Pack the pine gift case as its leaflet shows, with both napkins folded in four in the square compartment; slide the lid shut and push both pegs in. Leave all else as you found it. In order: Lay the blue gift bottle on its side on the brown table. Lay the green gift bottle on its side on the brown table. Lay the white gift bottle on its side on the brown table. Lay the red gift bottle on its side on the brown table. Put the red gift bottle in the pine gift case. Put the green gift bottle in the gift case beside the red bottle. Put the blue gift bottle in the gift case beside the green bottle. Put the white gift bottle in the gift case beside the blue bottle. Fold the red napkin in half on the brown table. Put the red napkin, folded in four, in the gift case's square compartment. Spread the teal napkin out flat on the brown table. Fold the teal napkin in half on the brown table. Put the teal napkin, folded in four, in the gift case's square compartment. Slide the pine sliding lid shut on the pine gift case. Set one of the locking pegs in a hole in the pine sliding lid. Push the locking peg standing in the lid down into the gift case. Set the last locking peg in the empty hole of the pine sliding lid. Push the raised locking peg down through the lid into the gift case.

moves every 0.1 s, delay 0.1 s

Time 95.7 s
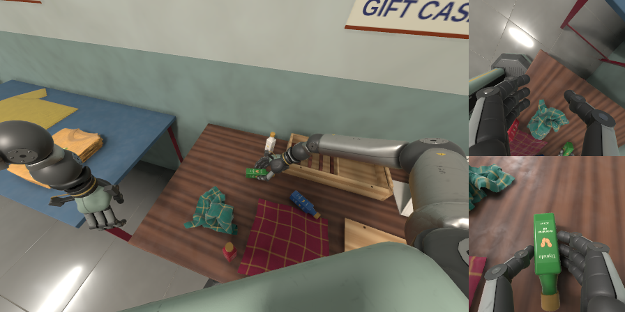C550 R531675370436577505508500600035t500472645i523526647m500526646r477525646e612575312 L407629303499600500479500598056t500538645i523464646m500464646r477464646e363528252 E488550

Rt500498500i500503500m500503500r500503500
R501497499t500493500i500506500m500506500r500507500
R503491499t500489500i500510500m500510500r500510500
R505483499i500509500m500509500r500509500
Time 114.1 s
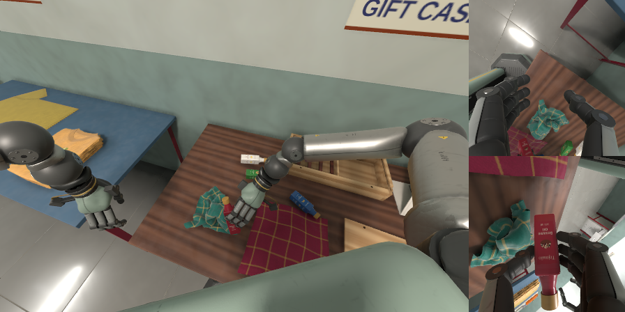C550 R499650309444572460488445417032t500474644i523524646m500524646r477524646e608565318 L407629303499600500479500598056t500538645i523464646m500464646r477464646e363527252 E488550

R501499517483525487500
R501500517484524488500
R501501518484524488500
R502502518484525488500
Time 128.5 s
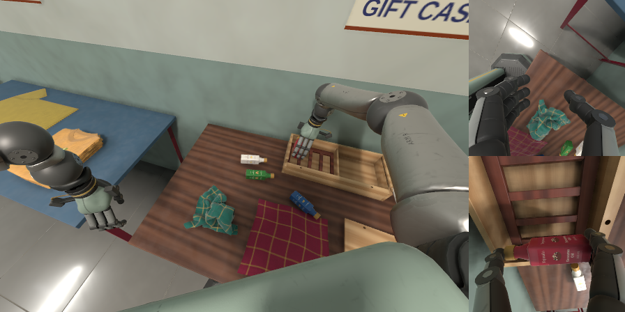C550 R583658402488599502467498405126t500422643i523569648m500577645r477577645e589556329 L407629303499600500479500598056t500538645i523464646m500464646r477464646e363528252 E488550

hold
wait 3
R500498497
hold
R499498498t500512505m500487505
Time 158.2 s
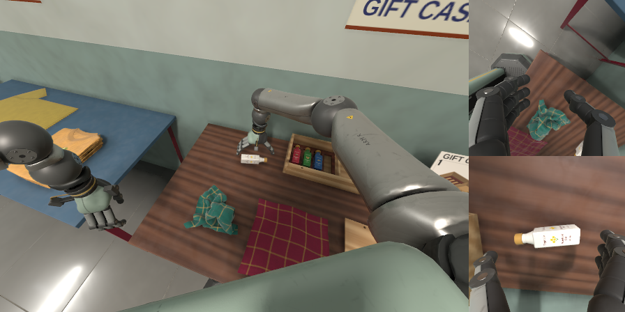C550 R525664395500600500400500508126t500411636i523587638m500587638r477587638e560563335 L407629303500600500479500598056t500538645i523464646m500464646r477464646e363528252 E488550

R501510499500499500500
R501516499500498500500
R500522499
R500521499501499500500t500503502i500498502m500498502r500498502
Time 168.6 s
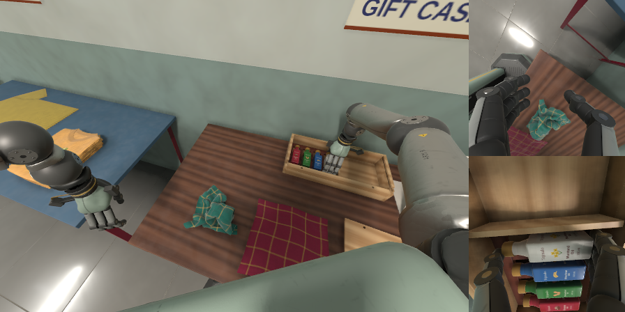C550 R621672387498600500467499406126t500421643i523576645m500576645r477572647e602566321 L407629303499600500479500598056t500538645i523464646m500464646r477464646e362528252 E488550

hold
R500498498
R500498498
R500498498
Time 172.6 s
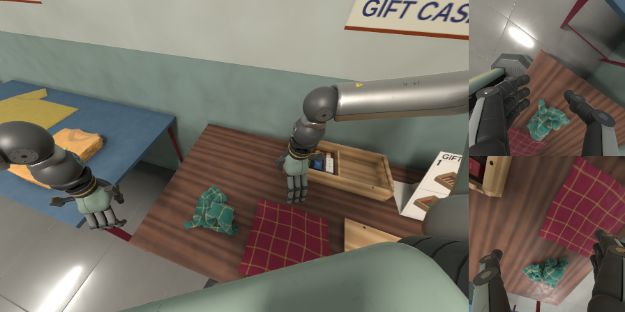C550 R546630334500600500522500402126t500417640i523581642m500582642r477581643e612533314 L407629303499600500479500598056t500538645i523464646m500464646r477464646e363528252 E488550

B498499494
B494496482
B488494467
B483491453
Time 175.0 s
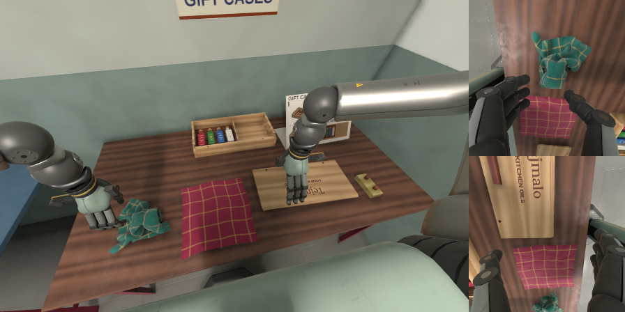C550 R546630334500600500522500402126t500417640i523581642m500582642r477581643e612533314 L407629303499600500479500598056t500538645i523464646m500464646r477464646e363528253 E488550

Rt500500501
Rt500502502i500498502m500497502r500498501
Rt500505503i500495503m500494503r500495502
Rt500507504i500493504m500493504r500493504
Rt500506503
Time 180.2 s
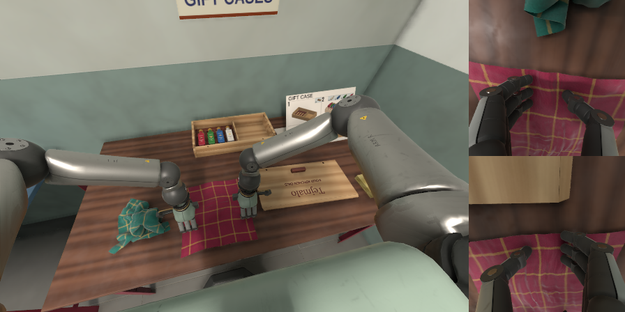C550 R511679328500600499522499402046t500466645i523530646m500529647r477529647e571562334 L452678315500600499477501597046t500534644i523469646m500470646r477470646e396562297 E488550

Rt500505500i500496500m500495500r500495500 Lt500496500i500504500m500505500r500505500
Rt500505500i500496500m500495500r500495500 Lt500496500i500504500m500505500r500505500
Rt500505500i500496500m500495500r500495500 Li500504500m500505500r500505500
Rt500505500i500496500m500495500r500495500 Lt500496500i500504500m500505500r500505500
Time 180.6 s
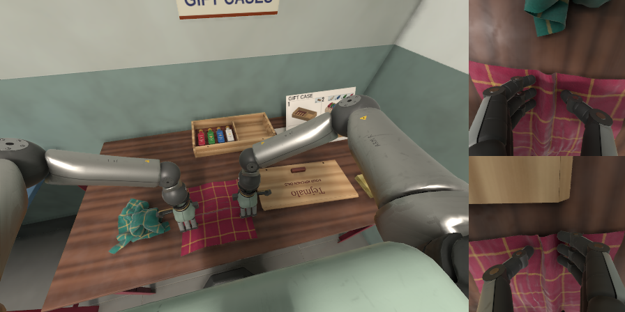C550 R511679328500600499522500402037t500470645i523525646m500524647r477523647e571562334 L452678315500600499477501597038t500532644i523474646m500476646r477476646e396562297 E488550

Rt500505500i500496500m500495500r500495500 Lt500496500i500504500m500505500r500505500
Rt500505500i500496500m500495500r500495500 Li500504500m500505500r500505500
Rt500505500i500496500m500495500r500495500 Lt500496500i500504500m500505500r500505500
Rt500505500i500496500m500495500r500495500 Li500504500m500505500r500505500
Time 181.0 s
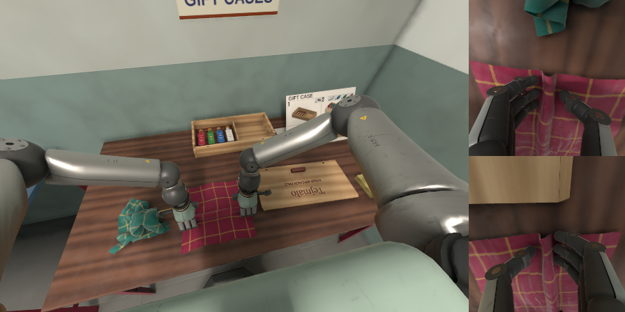C550 R511679328500600499522500403027t500473645i523520646m500518647r477517647e571562334 L452678315500600499477501597030t500530644i523478646m500481646r477482646e396562297 E488550

Rt500505500i500496500m500495500r500495500 Lt500496500i500504500m500505500r500505500
Rt500505500i500496500m500495500r500495500 Li500504500m500505500r500505500
Rt500505500i500496500m500495500r500495500 Lt500496500i500504500m500505500r500505500
Rt500504500i500496500m500495500r500495500 Li500504500m500505500r500505500
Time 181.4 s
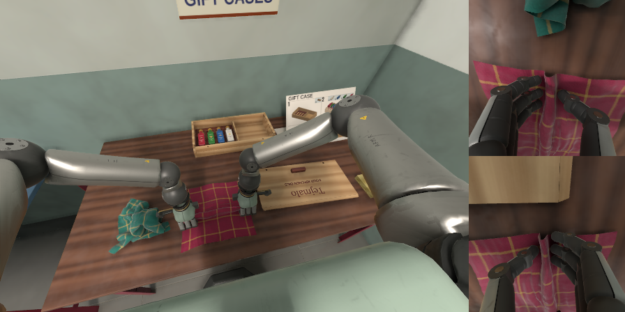C550 R511679328500600499522499403018t500478645i523516646m500514647r477512647e571562334 L452678315500600499477501597023t500527644i523483646m500486646r477486647e396562297 E488550

Rt500504500i500496500m500495500r500495500 Lt500496500i500504500m500505500r500505500
Rt500504500i500496500m500495500r500495500 Li500504501m500505500r500505500
Rt500504501i500496501m500495500r500495500 Lt500497501i500504501m500505500r500505500
Rt500504501i500496501m500495500r500495500 Lt500497501i500504500m500505500r500505500
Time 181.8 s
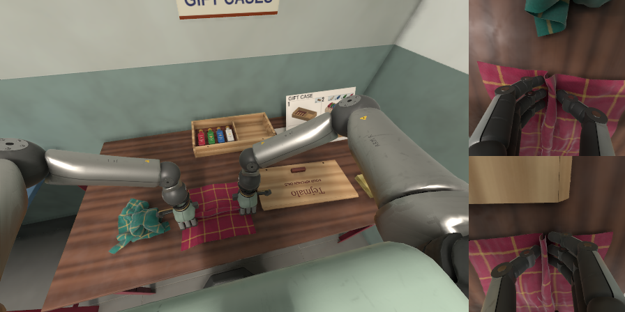C550 R511679328500600499522499403007t500482644i523511646m500507647r477506647e571562334 L452678315500600499477501597014t500524644i523488646m500492646r477493647e396562297 E488550

Rt500504500i500496500m500495500r500495500 Lt500496501i500505500m500505500r500505500
Rt500505500i500495500m500495500 Lt500496500i500505500m500505500r500505500
Rt500505500i500495500m500496500 Lt500495500i500505500m500504500
Rt500500501i500495500m500499500 Lt500495500i500505500
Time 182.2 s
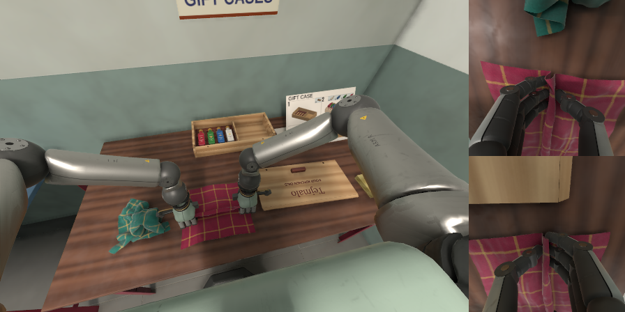C550 R511679328500600499522499403000t500486645i523506646m500504647r477502647e571562334 L452678315500600499477501597006t500521645i523493647m500497647r477497647e396562297 E488550

Rt500501500i500497500m500498499 Li500505500
Rt500507498i500498499m500495498r500496499 Lt500496500i500505500
Rt500511495i500497498m500492497r500494497 Lt500496500i500503500
Rt500515494i500495497m500490496r500493497 Lt500499500i500499500
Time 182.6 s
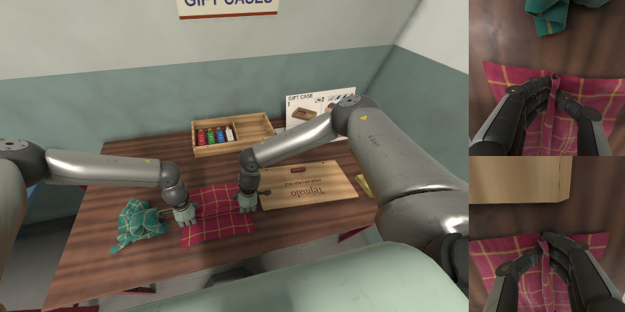C550 R511679328500600499522499403000t500486645i523502647m500504647r477500647e571562334 L452678315500600499477501597001t500518645i523498647m500499647r477499647e396562297 E488550

Rr500494497 Lt500495499i500502499m500504499r500503499
Rt500514494 Lt500490496i500505497m500506497r500506497
Lt500487495i500506497m500508496r500507497
hold
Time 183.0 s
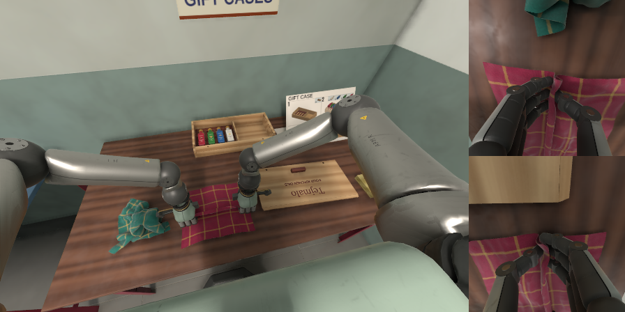C550 R511679328500600499522499403000t500486645i523498644m500504647r477498646e571562334 L452678315500600499477501597000t500516645i523502645m500499647r477502645e396562297 E488550

hold
hold
R501498498 L499498498
R501492498 L499492498
R501484499 L499484499
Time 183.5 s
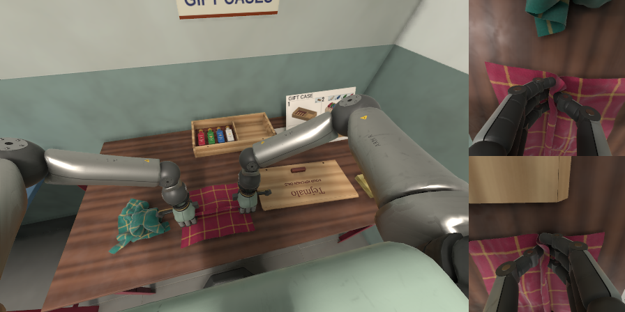C550 R511678328500600499522499403000t500487645i523498644m500504648r477497646e571561334 L452677314500600499477501597000t500515644i523504644m500498647r477504645e396562297 E488550

R501480499 L500479498
R501481499 L499481498i500501500
R501485499 L499486499
L499493499
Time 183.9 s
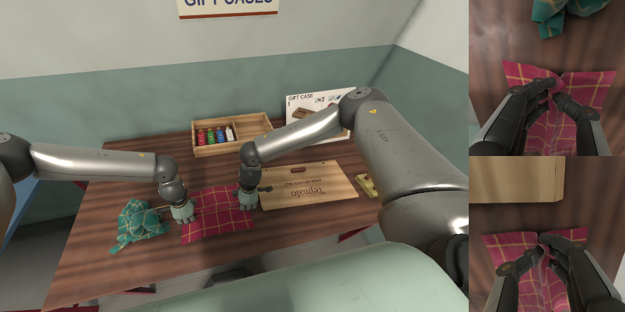C550 R511671328500600499522499403000t500487645i523498644m500504648r477498646e573557334 L452670314500600499477501597000t500514644i523505644m500497647r477504645e394557296 E488550

R501498500
hold
hold
R501491499 L500490499
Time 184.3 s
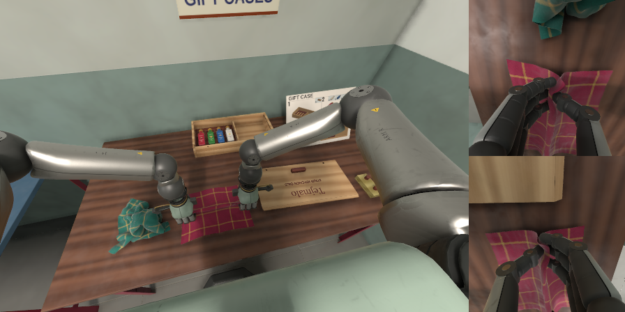C550 R511670328500600498522498403000t500487645i523498644m500504648r477498646e573556334 L452669314500600498477502597000t500514644i523505644m500497647r477504645e394556296 E488550

R501481498e501485500 L500480499e499495499
R501470498501500500500 L500470499501500500500e495481498
R501464498 L500465498
R500461497501500500500 L500461497501500500500
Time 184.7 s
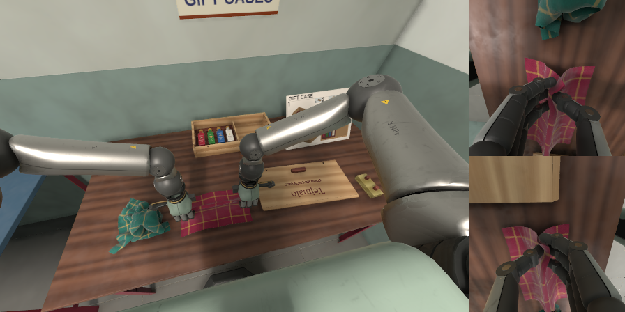C550 R511661327500600499522499403000t500487645i523498644m500504648r477497646e574550334 L453660314500600499478501597000t500514644i523505644m500497647r477504645e393552295 E488550

R501462494 L501462493
R503463489 L502463489
R504467486 L503468486e498478495
R502481490499500499500 L501484491499500500500
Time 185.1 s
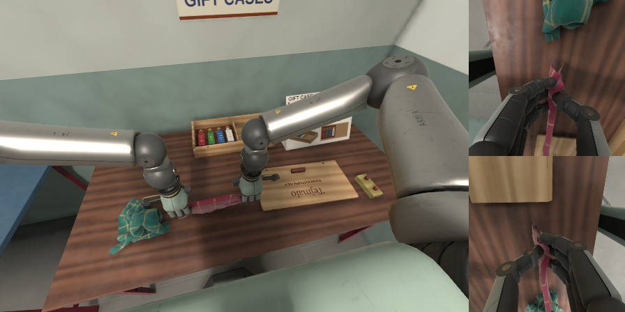C550 R512647325500600500522500402000t500487645i523498644m500504648r477497646e578541333 L453646312500600500477500597000t500514644i523505644m500497647r477504645e390542293 E488550

R501499499497500499500 L499503500497500500500
R497515509496500499500 L497518511496500499500
R496526517496500499500 L496526518496500499500
R496530521495500499500 L495529520495500499500
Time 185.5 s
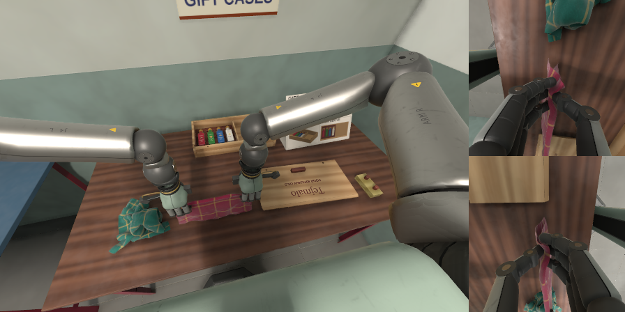C550 R511645326501600496522496403000t500487645i523498644m500504648r477497646e577539333 L453646313501600496478504597000t500514644i523505644m500497647r477504645e390540293 E488550

R496528522495500499500 L495528520495500499500
R495527522495500499500 L495527521495500499500
R495526523495500499500e480516504 L494527523494500499500
R495525525494500499500e477514505 L494526524494500499500
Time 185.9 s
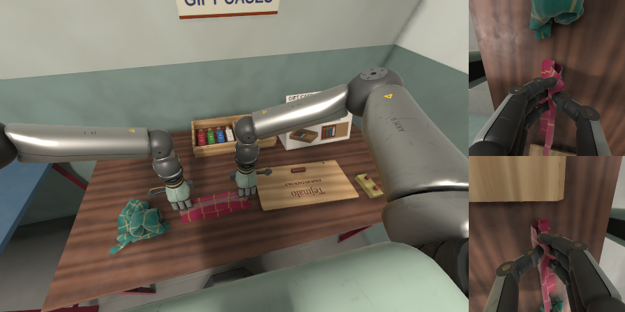C550 R509657335503599488522487403000t500487645i523498644m500504648r477497646e572547334 L451657322503599488478513597000t500514644i523505644m500497647r477504645e394548296 E488550

R494524527493500499500 L494524525493500498500
R495523528493500498500 L494522526493500498500
R495521528494500498500 L494521526494500499500
R495518527495500499500 L494518526495500499500
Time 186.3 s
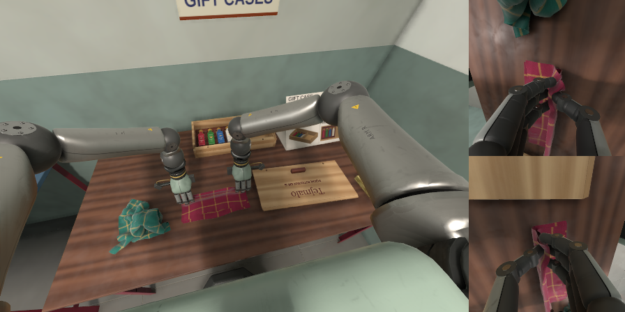C550 R507668346505597477522476405000t500487645i523498644m500504648r477497646e561554335 L448668332505597477478524595000t500514644i523505644m500497647r477504645e403556301 E488550

R496517526495500499500 L493517525495500499500
R496514526496500499500 L493514525496500499500
R496513526496500499500 L493513524496500500500
R498511521497500499500 L494510519497500500500
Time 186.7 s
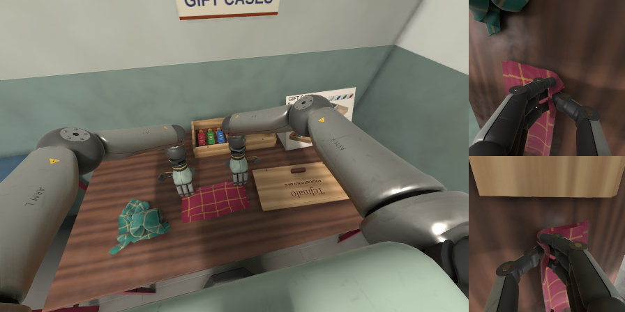C550 R504675357507595469521468408000t500487645i523498644m500504648r477497646e545562334 L445675344507595469479532593000t500514644i523505644m500497647r477504645e418563306 E488550

R499507515498500499500 L496507515498500500500e542521502
R499502508 L497503507e526514501
hold
L499499498
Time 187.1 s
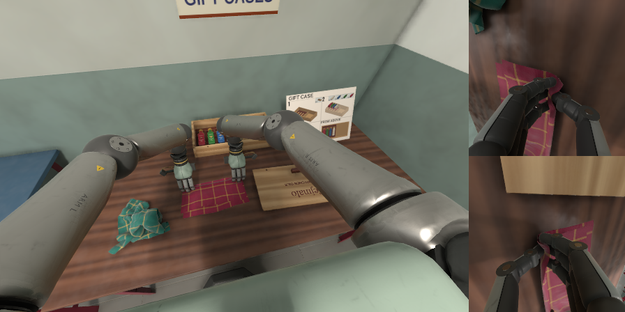C550 R502677363507594466521465409000t500487645i523498644m500504648r477497646e530569329 L444677350508594466479534592000t500513644i523505644m500496648r477504645e433570307 E488550

hold
L499500497
Rm500490495r500497498 Lm500510496r500503498
R502500497t500506497i500507502m500498498r500505500 Lt500497498i500492502m500502498r500495500
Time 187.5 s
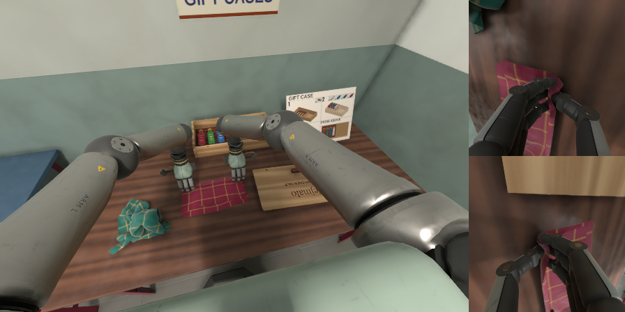C550 R502677364507594466521466409000t500487645i523498644m500504648r477497646e530569329 L444677350508594467479534592000t500513644i523505644m500496648r477504645e434570307 E488550

Rt500493499i500520503m500512499r500515501 L499500496t500508500i500484502m500487499r500485501
Rt500484500i500525502m500516498r500527501 Lt500515501i500471502m500480499r500472501
Rt500482501i500519501m500521500r500522501 Lt500517502i500477502r500477501
Ri500515500m500516500r500518500 Lt500518503i500481501m500484500r500481501
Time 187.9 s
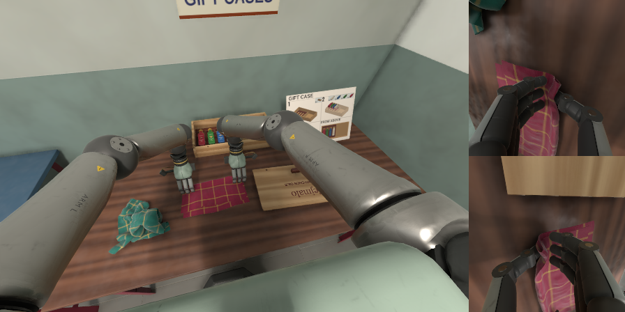C550 R503677364507594467521466408018t500480645i523517646m500515646r477515646e530569329 L444677350507594467479534592016t500517643i523486646m500484647r477485646e434570307 E488550

Lt500518502m500491500
Rt500493500m500504500r500505500 L500502498t500518502r500495500
R500500499t500493500 L500501499t500518502
R500493501t500493501 L499496500t500518503
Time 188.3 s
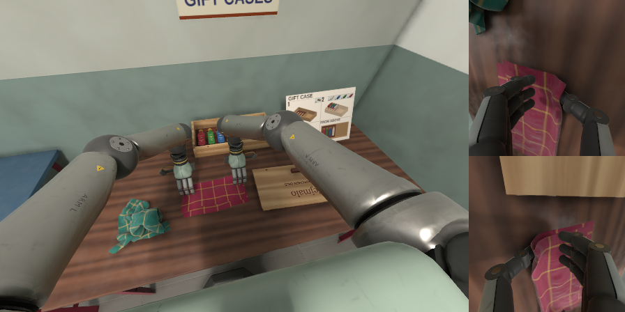C550 R503677364507594467521466408037t500473644i523528646m500528647r477527646e530569330 L444676351507594467479534592034t500525643i523472647m500472647r477472647e433570308 E488550

R499485504 L499488503t500517503
R498475506500501500500t500498501 L498478505
R497470505501503499500t500499500i500503500m500503500r500503500 L497470503t500499501
R493473499503512498500t500496500i500506500m500506500r500507500 L492466493502500500500t500491500
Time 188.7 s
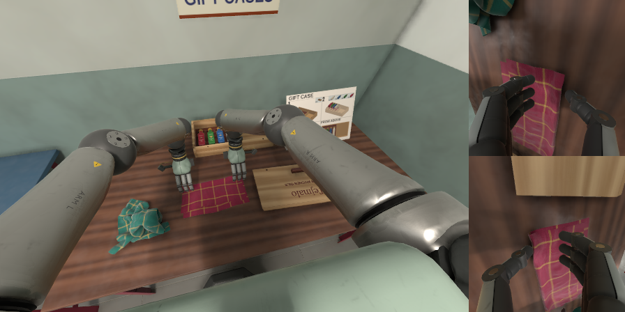C550 R502671366507594466521466408043t500468645i523528646m500528647r477528646e530566329 L444671352507594467479534592050t500540645i523472647m500472647r477472646e434566308 E488550

R488480492504520497500t500493500i500509500m500509500r500510500 L487466482504500501500t500490499
R486488488505525497500t500491500i500510500m500510500r500510500 L482467473506500501500t500492499
R485495485505526497500 L480472465506500501500
R485497484505527497500 L480473462507500501500
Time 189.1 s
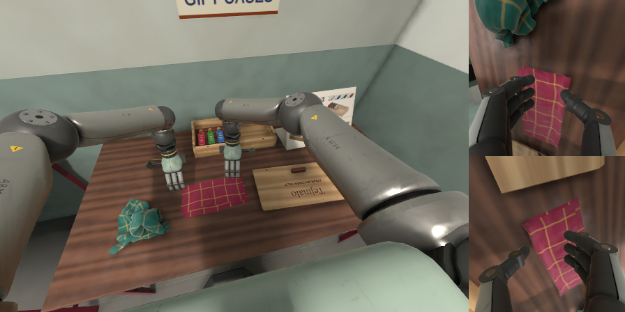C550 R497663364502596471490472405059t500461645i523538646m500537647r477538647e539559333 L437656345506596473479527594041t500531645i523472647m500472647r477472646e412552305 E488550

R485498484505528497500 L481474461507500501500
R486499484505528497500 L481475460507501501500
R485499484506528497500 L480475459507501502500
R485498485505527497500e506500500 L480475461506500502500
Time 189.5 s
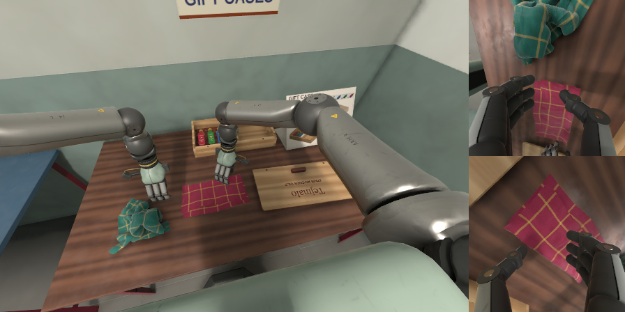C550 R490662358497598480452481415064t500458645i523540646m500540647r477540646e549561335 L429646329504599485478516596040t500530645i523472647m500472647r477472646e387543290 E488550

R485498484505528497500e500496501 L480475461506500501500
R485499485505528497500e498500500 L479475461506500501500
R485500484505528497500 L480476462506500502500
R486499484505528497500 L484479467505500502500e479490463
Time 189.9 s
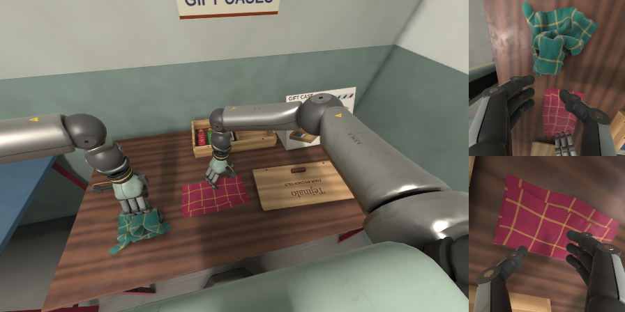C550 R484662353495599489424489436064t500458645i523540646m500540647r477540646e551561335 L421637315502600494478507597040t500530645i523472647m500472647r477472646e371537272 E488550

R486499485505527497500 L489484475504501501500
R488500488504522497500 L494491487
R491500491503517498500e485501499 L498497495
R496499495502510499500e490496500 L501499499500500500500
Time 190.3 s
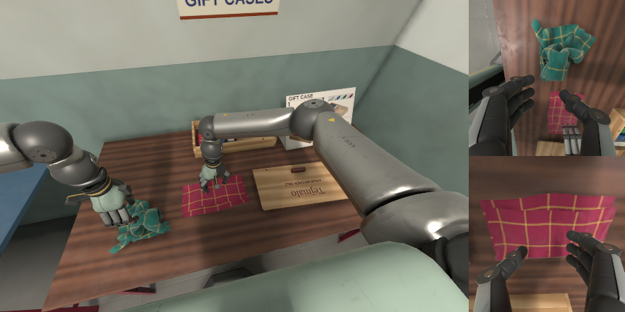C550 R477663347498600498404497472064t500458645i523540646m500540647r477540646e548565335 L415630304500600500479500598040t500530645i523472647m500472647r477472646e364534259 E488550

hold
R501499499500501500500 L502499499
hold
hold
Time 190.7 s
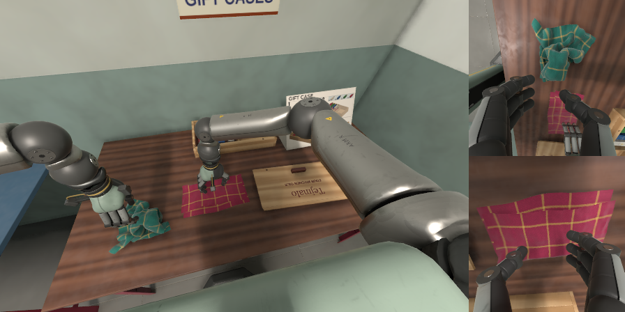C550 R477662346499600500402499478064t500458645i523540646m500540647r477540646e546563334 L415630304500600500479500598040t500530645i523472647m500472647r477472646e364534258 E488550

hold
R502500499
hold
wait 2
R502504498
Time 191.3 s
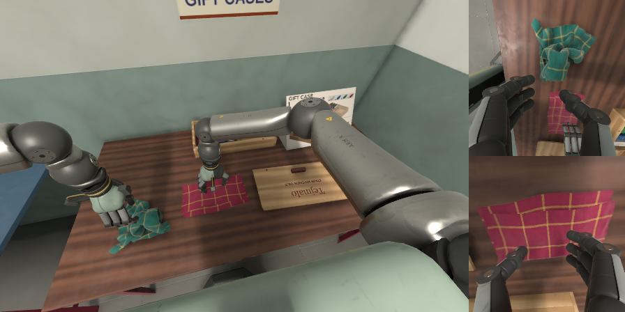C550 R477663346499600500402499478064t500458645i523540646m500540647r477540646e546563334 L415630304500600500479500598040t500530645i523472647m500472647r477472646e364534258 E488550

R502509496
R502514495
R502517494500499500500
R502516494
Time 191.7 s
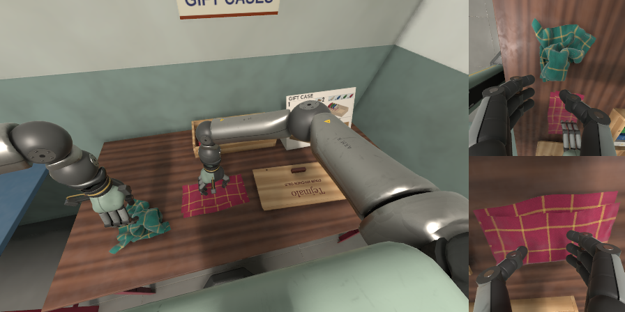C550 R477666345499600500402499478064t500458645i523540646m500540647r477540646e546566334 L415630304500600500479500598040t500530645i523472647m500472647r477472646e364534258 E488550

R502512495
R501505497
hold
hold
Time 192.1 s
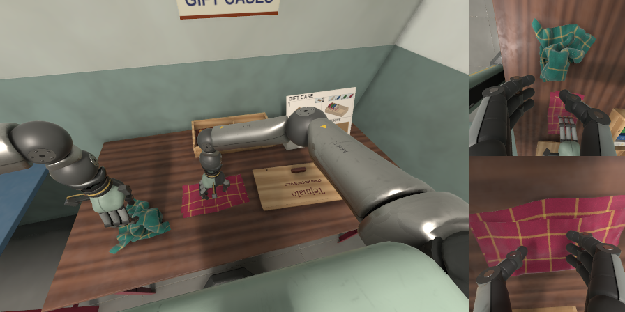C550 R477672343499600500403499477064t500458645i523540646m500540647r477540646e545569333 L415630304500600500479500598040t500530645i523472647m500472647r477472646e364534258 E488550

hold
R501506500500500501500
R501512500
R501514499
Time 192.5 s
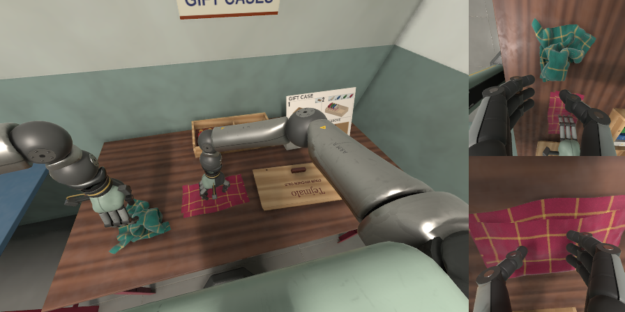C550 R477674343498600499403498477064t500458645i523540646m500540647r477540646e545570333 L415630304500600500479500598040t500530645i523472647m500472647r477472646e364534258 E488550

R500511499
R501510499
R501508499
R501504499
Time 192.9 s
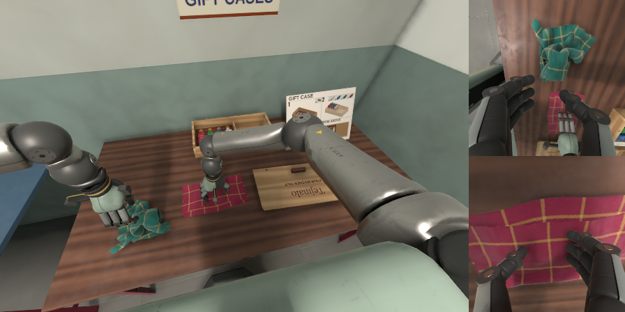C550 R477679343498600499403498477064t500458645i523540646m500540647r477540646e545573332 L415630304500600500479500598040t500530645i523472647m500472647r477472646e364534258 E488550

R501503500
R501503500
hold
hold
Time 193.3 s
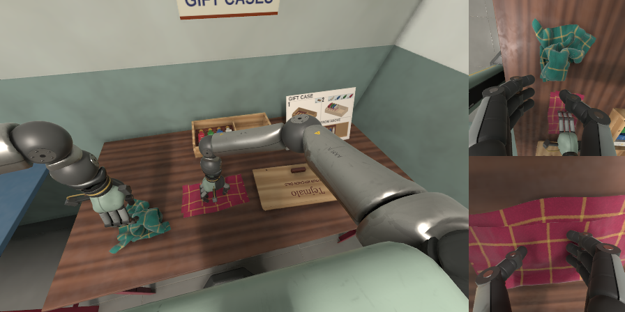C550 R477679343499600500403499477065t500458645i523540646m500540647r477540646e543574332 L415630304500600500479500598040t500530645i523472647m500472647r477472646e364534258 E488550

R502503499t500504500i500496500m500496500r500497500
Rt500505500i500495500m500495500r500495500
Rt500505500m500495500
Rt500505500i500495500m500495500r500495500
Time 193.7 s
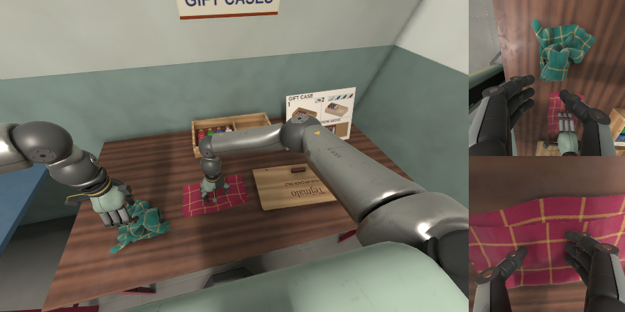C550 R477679343499600500403499477061t500459645i523537646m500537647r477537647e543574332 L415630304500600500479500598040t500530645i523472647m500472647r477472646e364534258 E488550

Rt500505500i500495500m500495500r500495500
Ri500495500m500495500r500495500
Rt500505500i500495500m500495500r500495500
Ri500495500m500495500r500495500
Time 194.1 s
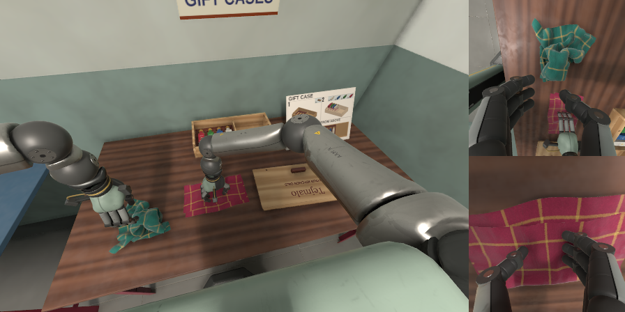C550 R477679343499600500403499477056t500460645i523533646m500533647r477533647e543574332 L415630304500600500479500598040t500530645i523472647m500472647r477472646e364534258 E488550

R501503500t500505500i500495500m500495500r500495500
Ri500495500m500495500r500495500
Rt500505500i500495500m500495500r500495500
R501503499i500495500m500495500r500495500
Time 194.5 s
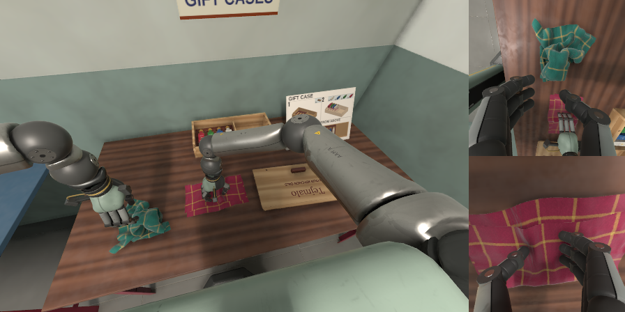C550 R477679344499600500403499477049t500461644i523527646m500528647r477527647e543574332 L415630304500600500479500598040t500530645i523472647m500472647r477472646e364534258 E488550

Rt500505500i500495500m500495500r500495500
Ri500495500m500495500r500495500
Ri500495500m500495500r500495500
Rt500505500i500495500m500495500r500495500
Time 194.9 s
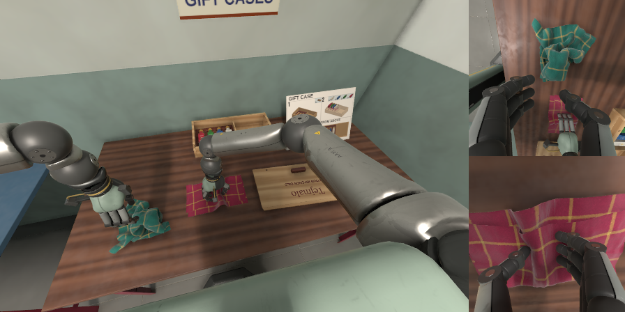C550 R477679344499600500403499477041t500463644i523521646m500522647r477522647e544574332 L415630304500600500479500598040t500530645i523472647m500472647r477472646e364534258 E488550

Ri500495500m500495500r500495500
Ri500495500m500495500r500495500
Rt500505501i500495500m500495500r500495500
Ri500495500m500495500r500495500
